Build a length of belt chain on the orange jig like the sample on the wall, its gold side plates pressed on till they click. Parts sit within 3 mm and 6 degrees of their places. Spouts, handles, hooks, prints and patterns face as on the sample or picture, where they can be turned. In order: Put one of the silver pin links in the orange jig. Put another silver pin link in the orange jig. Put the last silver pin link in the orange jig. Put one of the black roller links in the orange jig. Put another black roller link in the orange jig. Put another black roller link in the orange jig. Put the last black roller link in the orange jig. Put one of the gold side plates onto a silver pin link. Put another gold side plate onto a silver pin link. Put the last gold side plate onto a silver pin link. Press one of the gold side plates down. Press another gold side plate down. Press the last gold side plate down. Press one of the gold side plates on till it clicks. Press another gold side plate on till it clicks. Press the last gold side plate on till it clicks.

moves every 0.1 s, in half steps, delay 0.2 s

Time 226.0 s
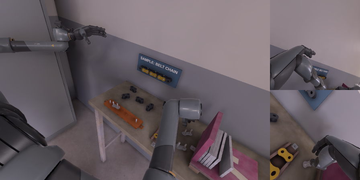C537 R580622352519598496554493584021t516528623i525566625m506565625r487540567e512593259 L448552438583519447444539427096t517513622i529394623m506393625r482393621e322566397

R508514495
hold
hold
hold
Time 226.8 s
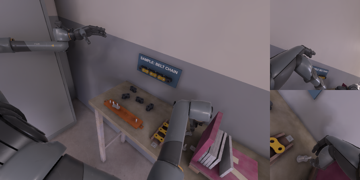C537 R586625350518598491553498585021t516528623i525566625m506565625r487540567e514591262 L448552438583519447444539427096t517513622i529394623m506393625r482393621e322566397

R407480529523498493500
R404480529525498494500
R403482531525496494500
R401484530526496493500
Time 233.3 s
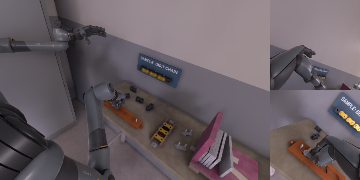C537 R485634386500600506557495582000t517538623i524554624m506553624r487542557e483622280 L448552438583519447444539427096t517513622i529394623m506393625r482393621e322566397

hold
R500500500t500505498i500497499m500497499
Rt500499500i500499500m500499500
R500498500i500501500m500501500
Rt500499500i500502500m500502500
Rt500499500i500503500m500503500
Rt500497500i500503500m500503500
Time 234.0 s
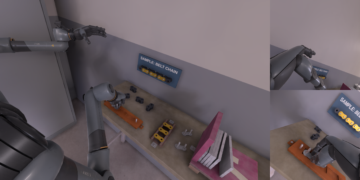C537 R485634386500600506557495582002t517536623i524555624m506554625r487542557e483622280 L448552438583519447444539427096t517513622i529394623m506393625r482393621e322566397

Rt500492500i501510500m500512500r500499504
Rt500492500i501510500r500499505
Ri501507500r500499505
Rt500499500i500501500m500501500r500499505
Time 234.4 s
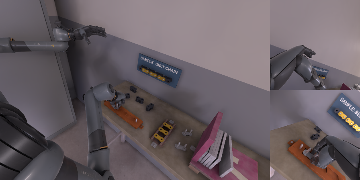C537 R485634386500600506557495582014t517531623i525562624m506562625r487541559e483622280 L448552438583519447444539427096t517513622i529394623m506393625r482393621e322566397

R500490500r500499505
R500474500m500499500
R509456496501500498500
R522444490503500495500i500501500
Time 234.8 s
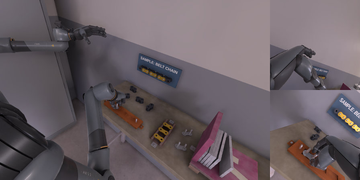C537 R485632386500600506557495582021t517528623i525565624m506565625r487540566e483621280 L448552438583519447444539427096t517513622i529394623m506393625r482393621e322566397

R548452480508500491500
R577470471510500487500
R594484462512498484500e529484431
R600486461515498483500
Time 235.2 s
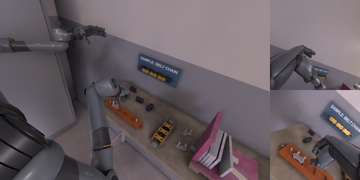C537 R493622383505599510556489582021t517528623i525566624m506565625r487540566e486620280 L448552438583519447444539427096t517513622i529394623m506393625r482393621e322566397

R597488462515500483500
R597490462513500482500
R597492462513500482500
R597494462515500483500
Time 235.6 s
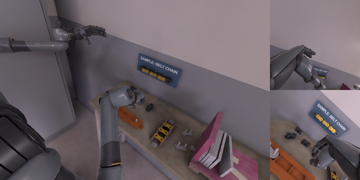C537 R515619375517596521553473581021t517528623i525566624m506565625r487540567e491617265 L448552438583519447444539427096t517513622i529394623m506393625r482393621e322566397

R599498463508500486500
R599500465497502493500
R601502466487502499500e545458485
R602504469479502503500
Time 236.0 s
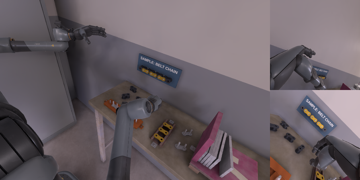C537 R540618366527593527549463579021t517528623i525566624m506565625r487540567e494611252 L448551438583519447444539427096t517513622i529394623m506393625r482393621e322566397

R600508468477502507500
R600508468477502507500
R598512467475502506500
R598512467475502506500
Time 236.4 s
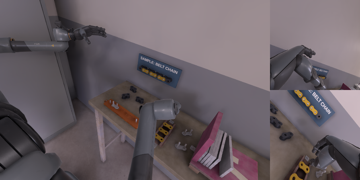C537 R559619360524596513551476583021t517528623i525566624m506565625r487540567e503603252 L448552438583519447444539427096t517513622i529394623m506393625r482393621e322566397

R595512469478500505500
R585512473481500504500
R562514480485502502500
R533520488492502502500
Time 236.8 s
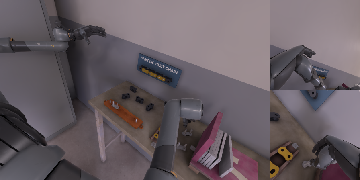C537 R581622352519598495552494585021t517528623i525566624m506565625r487540567e512593258 L448552438583519447444539427096t517513622i529394623m506393625r482393621e322566397

R515516495497500501500
R503508499
hold
hold
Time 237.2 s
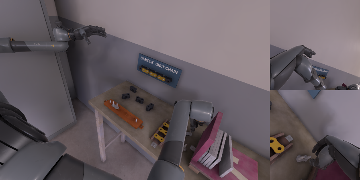C537 R588625350517598490553500585021t517528623i525566624m506565625r487540567e514590263 L448552438583519447444539427096t517513622i529394623m506393625r482393621e322566397

R500502500
R500510500
R499520502
R501530503
R501536503
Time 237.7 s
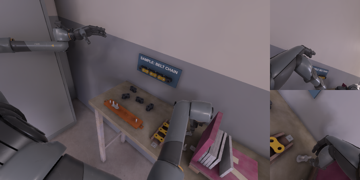C537 R588626350518598490553499585021t517528623i525566624m506565625r487540567e514591263 L448552438583519447444539427096t517513622i529394623m506393625r482393621e322566397

R500532500
R500524500t500502500i500498500m500497500
R500514500t500504500i500496500m500495500
Rt500504500i500496500m500495500
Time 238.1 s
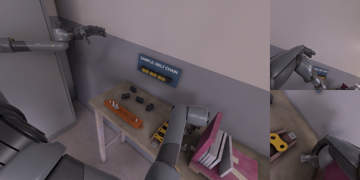C537 R588633350518598490553499585021t517528623i525566624m506565625r487540567e513593264 L448552438583519447444539427096t517513622i529394623m506393625r482393621e322566397

R500500500t500504500i500496500m500495500
Rt500504500i500496500m500495500
Rt500504500i500496500m500495500
Rt500504500i500495500m500495500
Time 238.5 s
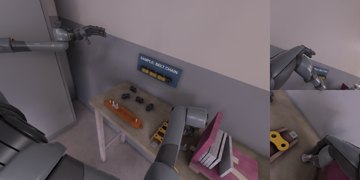C537 R588635350518598490553499585012t517533623i525562624m506560625r487540567e512594264 L448552438583519447444539427096t517513622i529394623m506393625r482393621e322566397

Rt500504500i500495500m500495500
Rt500499500i500495500m500499500
Ri500495500m500500499
Rt500505498i500499499m500496498
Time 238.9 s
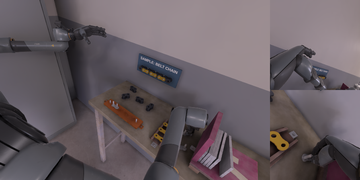C537 R588635350518598490553499585003t517536624i524556625m506555625r487540567e512594264 L448552438583519447444539427096t517513622i529394623m506393625r482393621e322566397

R500498500t501511497i500498498m500494497r500500498
R498486499m500495498r500500497
R497470501500502500500t500509498r500500497
R486454500506508501500t500507498m500495498r500500497
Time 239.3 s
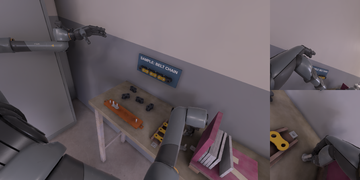C537 R588635350518598490553499585000t517537623i524553624m506554625r487540566e512594264 L448552438583519447444539427096t517513622i529394623m506393625r482393621e322566397

R472442504515514502500r500500497
R463440503520520503500i500497499r500500497
R457442504521522504500t499508497m500494497r500500497
R456454506521524504500t500510497i500496499m500493497r500500497
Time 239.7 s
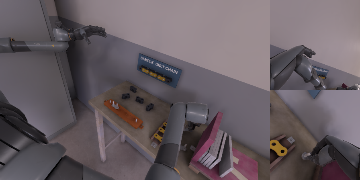C537 R585626351517598494558495582000t518538623i524554624m506554625r487540562e512593261 L448552438583519447444539427096t517513622i529394623m506393625r482393621e322566397

R456466506523524500500r500501498
R456480506522522495500r500501498
R456492506519520488500r500501499
R456500506520522484500r500501499
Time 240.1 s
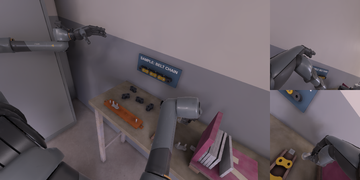C537 R575616352515598508571483568000t518538623i524553624m506554625r487540558e508598256 L448552438583519447444539427096t517513622i529394623m506393625r482393621e322566397

R459508505520522484500
R462510504518518486500 L500500500
R468508506516514489500t499510496r500501499
R482504503509510494500
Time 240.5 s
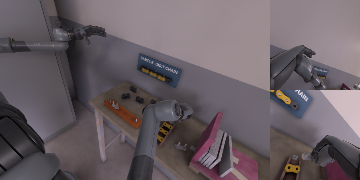C537 R565615354529593521579464550000t518538623i524553624m506554625r487542557e496610253 L448552438583519447444539427096t517513622i529394623m506393625r482393621e322566397

Re497502498
R500502500
hold
hold
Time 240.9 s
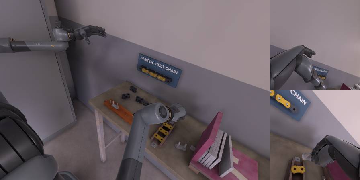C537 R562616355535591524580458543000t517538623i524553624m506554625r486543556e493612253 L448552438583519447444539427096t517513622i529394623m506393625r482393621e323566397

hold
B498500504
B492500516
B484499534
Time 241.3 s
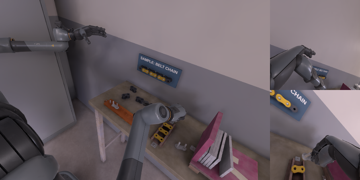C537 R562616355534591524580458543000t517538623i524553624m506554625r486543556e493612253 L448552438583519447444539427096t517513622i529394623m506393625r482393621e323566397

R494494498 L492496497 B476499552
R491492499 L488496496 B470498562
L491496496 B468498566
R498498499 B469498564
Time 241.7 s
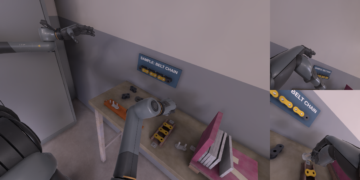C537 R549617367531591528575458552000t517538623i524553624m506554625r486543556e493612256 L427552437588519457453539421096t517513622i529394623m506393625r482393621e310566385

B471498557
R504504501 B476499546
B483499531
R503502500 L504502502 B492500515
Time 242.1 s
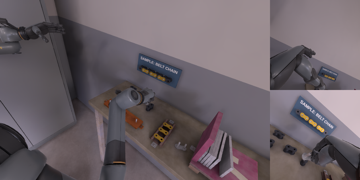C537 R525616383526591534563458565000t517538623i524553624m506554625r486543556e491612265 L391551427595519475469539413096t517513622i529394623m506393625r482393621e286566354

R506504501 L507504505
L508504507
hold
hold
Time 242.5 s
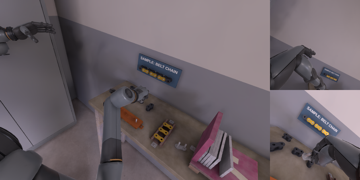C537 R519616385524591535561458568000t517538623i524553624m506554625r486543556e490612266 L384552424596519479473539412096t517513622i529394623m506393625r482393621e280566343

hold
hold
hold
Ri500498499m500492496
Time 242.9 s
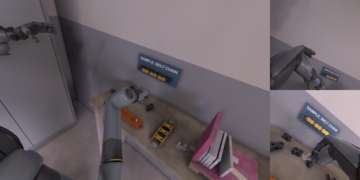C537 R520616385524591535561458567000t517538623i524553624m506554625r486543556e490612266 L384551424596519478472539412096t517513622i529394623m506393625r482393621e280566344

hold
hold
R492496496497506505500
R479494493490514513500
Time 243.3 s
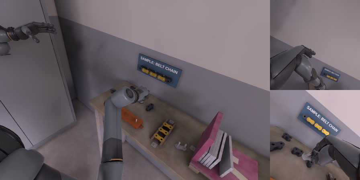C537 R520616385524591535561458568000t517538623i524553624m506554625r486543556e490612266 L384552425596519478472539412096t517513622i529394623m506393625r482393621e280566343

R473492491484518518500
R469492489482520519500
R469496489482522522500
R471500489482522522500
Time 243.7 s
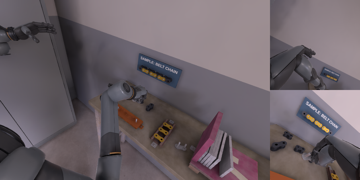C537 R515615383518595524571470564000t517538623i524553624m506554625r486543556e490612271 L384552425596519479472539412096t517513622i529394623m506393625r482393621e280566343

R469504489478522514500
R463510488475522504500
R463518488473522501500
R464526490472522499500
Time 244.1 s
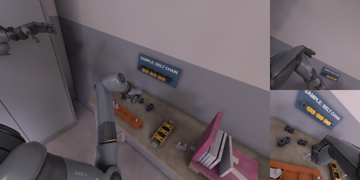C537 R507617380508600505585490552000t517538623i524553624m506554625r486543556e487613284 L384552425596519479472539412096t517513622i529394623m506393625r482393621e280566343

R473524491476518498500
R482518494484514500500
R488508501492510499500t499509497i500499500e473510524
R492500509496508498500t499506498i500499500m500494497e408540541
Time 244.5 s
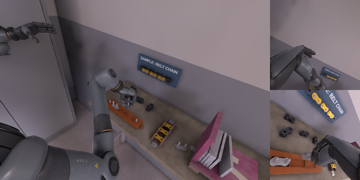C537 R501621377508599488591497541000t517538623i524553624m506554625r486543556e485613291 L384552425596519479473539412096t517513622i529394623m506393625r482393621e280566343

R488512497490508500500e344556551
R482530486484506500500t499508497m500493496e372538531
R486532488489504499500t499509497e444514506
R498522494494504499500t499510497i500498499m500493496
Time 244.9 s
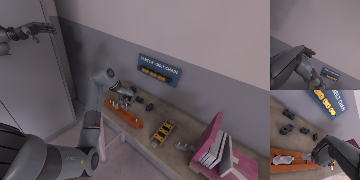C537 R498624377507598481594500535000t517538623i524553624m506554625r486543556e465620299 L384552425596519478472539412096t517513622i529394623m506393625r482393621e280566343

hold
R500500500m500492496
hold
hold
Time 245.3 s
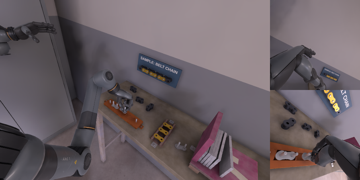C537 R498628376507597477595501532000t517538623i524553624m506554624r486543556e458622300 L384551425596519479472539412096t517513622i529394623m506393625r482393621e280566343

hold
R501506502502492506500
R500510503503486510500
R498510504504484512500
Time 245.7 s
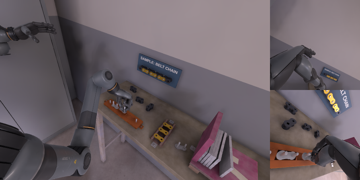C537 R497628376507597477594501533000t517538623i524553624m506554624r486543556e458622300 L384552425596519479472539412096t517513622i529394623m506393625r482393621e280566343

R497510505503484510500
R498510504502490506500
R500508500
R500506500
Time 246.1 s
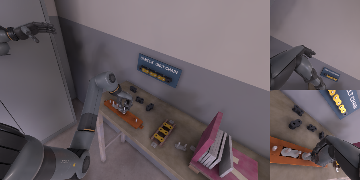C537 R497630377501598480589508544000t517538623i524553624m506554624r486543556e458623298 L384552425596519478472539412096t517513622i529394623m506393625r482393621e280566343

R500504500
R500504503
R499502506504500499500
R500502503510500497500e503504485
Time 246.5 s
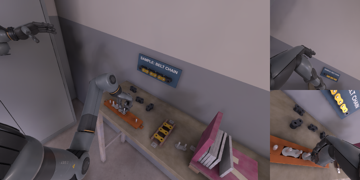C537 R497632377501598480589508544000t517538623i524553624m506554624r486543556e457623298 L384552425596519478472539412096t517513622i529394623m506393625r482393621e280566343

R499504496515500496500e509508470
R498502494515500496500
R498500494512500499500e509506473
R499500496507500499500
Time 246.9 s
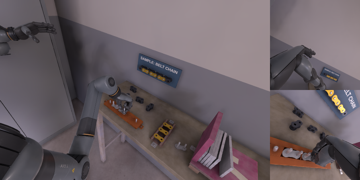C537 R497633377503599488589503545000t517538623i524553624m506554624r486543556e458624294 L384552425596519478472539412096t517513622i529394623m506393625r482393621e280566343

hold
hold
hold
Rt500505498i500499499m500496498
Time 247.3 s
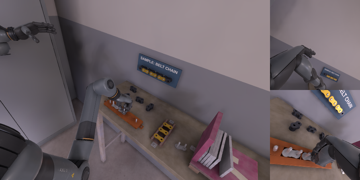C537 R497633377504600493589500545000t517538623i524553624m506554624r486543556e459625290 L384552425596519478472539412096t517513622i529394623m506393625r482393621e280566343

Rt501500500i500499500m500499500
Rt500499500i500501500m500501500
Rt499499500i500502500m500502500
Rt499498500i500503500m500503500
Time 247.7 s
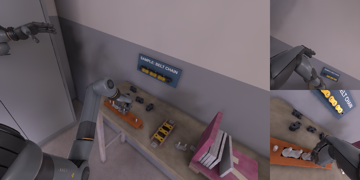C537 R497633377504600492589500545000t518537624i524554624m506554625r486543556e459625290 L384552425596519479472539412096t517513622i529394623m506393625r482393621e280566343

Rt499497500i500503500m500503500
Rt500492500i501510501m500511500r500499504
Rt500492500i501512500m500513499r500499505
Ri501508500m500509499r500500506
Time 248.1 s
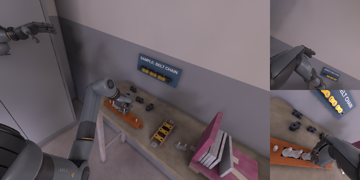C537 R497633377504600492589500545007t517534624i524557624m506558625r486543556e459625290 L384552425596519479472539412096t517513622i529394623m506393625r482393621e280566343

Ri500503500m500502500r500499505
R500498500t500499500i500501501m500500501r500499506
R500488500t500502499i500501500m500501500r500499504
R500474500t500507499i500499500m500499500r500500501
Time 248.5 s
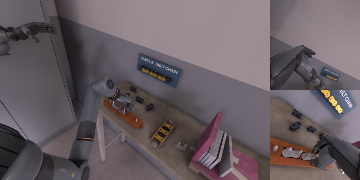C537 R497632377504600492589500545024t517527624i525567624m506568624r487541564e459625290 L384552425596519479472539412096t517513622i529394623m506393625r482393621e280566343

R506456495500500497500t500499500i500499500m500499500r500500501
R514444489502498496500t500502500i500498500m500497500r500500499
R537452473508492491500t501506499i500496499m500496499r500500497
R566472454516486485500t500498500i500499500m500499500r500499500
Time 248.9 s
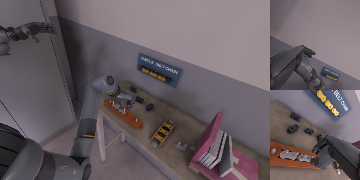C537 R497625376505600493589499545020t517530623i525567625m506567625r487541567e460624292 L384552425596519479472539412096t517513622i529394623m506393625r482393621e280566343

R580486443521484481500t500496501
R583490440521484481500r500500502e521506397
R583490440520484480500e517500395
R581492442520484480500e507496398
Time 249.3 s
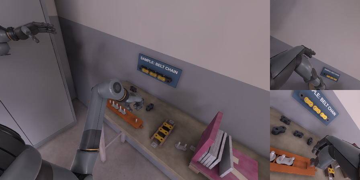C537 R512619367517598506583483553020t517529623i525565624m506566624r487540566e465625281 L384552425596519478472539412096t517513622i529394623m506393625r482393621e280566343

R581496442518484481500e502490405
R584500442515484483500e503484414
R585504443501486492500e526476436
R588506447484488502500
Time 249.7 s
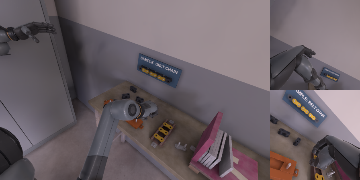C537 R531618355529593522572464560021t517528624i525565624m506566624r487540567e467624259 L384552425596519478472539412096t517513622i529394623m506393625r482393621e280566343

R587508449473488508500
R586510451471488508500
R585512449471488508500
R585514446472488509500
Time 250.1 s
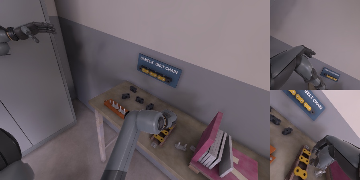C537 R550619343525596513565473571021t517528624i525565624m506566624r487540567e478617249 L384552425596519479472539412096t517513622i529394623m506393625r482393621e280566343

R579514451473488508500
R569514459476490508500
R549516472484494505500
R526518485491498502500
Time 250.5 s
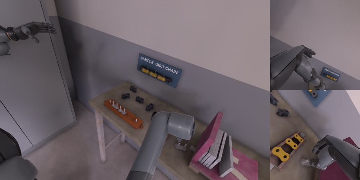C537 R567622331519598495559493580021t517528624i525565624m506566624r487540567e491607248 L384552425596519479472539412096t517513622i529394623m506393625r482393621e280566343

R508514494
hold
R499502498
hold
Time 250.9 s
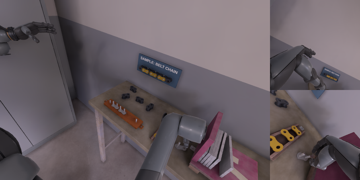C537 R572625328517598489558499582021t517528624i525565624m506566624r487540567e495603249 L384552425596519479472539412096t517513622i529394623m506393625r482393621e280566343

hold
R501506504500498500500
R501514507
R501524507500498500500
